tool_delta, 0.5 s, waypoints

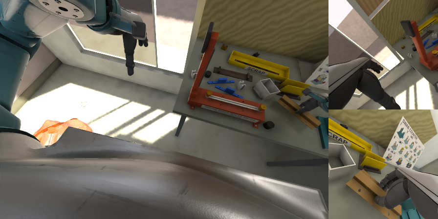R 610 495 237, 1 100 0, 83 -1 56, 20, tips 15 28 124, 24 63 125, 6 64 125. L -77 253 292, 0 100 0, -24 0 -97, 96, tips 15 12 123, 21 -106 124, 4 -106 125. Base. Camera 1360, 0 90 43, 100 0 0

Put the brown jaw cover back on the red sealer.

R560435423501500476485t501507499i499497499m500498500 L500500500
